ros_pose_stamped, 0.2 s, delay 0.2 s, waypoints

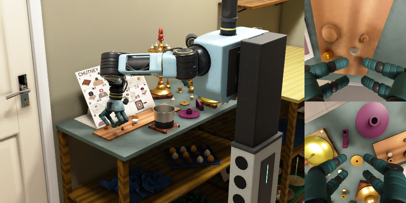R 452 -280 130, 0 0 -100, 38 92 0, 30, tips 18 -23 131, 19 23 131, -19 23 131, -19 -23 132. L 499 215 35, -3 20 -98, -99 -14 1, 19, tips 19 18 109, 19 -18 109, -19 -18 109, -19 18 109. Base. Camera -919 1446 887, 64 -67 -36, -73 -69 -1
right_pose: {position: {x: 0.4517, y: -0.2797, z: 0.1302}, orientation: {x: 0.194, y: 0.981, z: 0.002, w: 0.000}}
right_gripper: {position: 0.0299}
right_thumb: {thumb_x: 0.0182, thumb_y: -0.0232, thumb_z: 0.1314}
right_index: {index_x: 0.0186, index_y: 0.0229, index_z: 0.1315}
right_middle: {middle_x: -0.0186, middle_y: 0.0229, middle_z: 0.1311}
right_ring: {ring_x: -0.0186, ring_y: -0.0229, ring_z: 0.1315}
left_pose: {position: {x: 0.4988, y: 0.2147, z: 0.0354}, orientation: {x: -0.750, y: 0.653, z: 0.078, w: 0.064}}
left_gripper: {position: 0.0193}
left_thumb: {thumb_x: 0.0187, thumb_y: 0.0179, thumb_z: 0.1089}
left_index: {index_x: 0.0186, index_y: -0.0176, index_z: 0.1090}
left_middle: {middle_x: -0.0186, middle_y: -0.0181, middle_z: 0.1090}
left_ring: {ring_x: -0.0186, ring_y: 0.0180, ring_z: 0.1092}
base: {forward: 0.0000, left: 0.0000, turn_left: 0.000}

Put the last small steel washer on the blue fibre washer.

right_pose: {position: {x: 0.4518, y: -0.2805, z: 0.1290}, orientation: {x: 0.193, y: 0.981, z: 0.001, w: -0.002}}
right_gripper: {position: 0.0300}
right_thumb: {thumb_x: 0.0182, thumb_y: -0.0233, thumb_z: 0.1314}
right_index: {index_x: 0.0186, index_y: 0.0230, index_z: 0.1314}
right_middle: {middle_x: -0.0186, middle_y: 0.0230, middle_z: 0.1310}
left_pose: {position: {x: 0.5001, y: 0.2173, z: 0.0275}, orientation: {x: -0.750, y: 0.654, z: 0.077, w: 0.066}}
left_gripper: {position: 0.0197}
left_thumb: {thumb_x: 0.0187, thumb_y: 0.0180, thumb_z: 0.1090}
left_index: {index_x: 0.0186, index_y: -0.0181, index_z: 0.1095}
left_middle: {middle_x: -0.0186, middle_y: -0.0177, middle_z: 0.1091}
left_ring: {ring_x: -0.0186, ring_y: 0.0178, ring_z: 0.1095}
base: {forward: -0.0002, left: -0.0003, turn_left: 0.000}
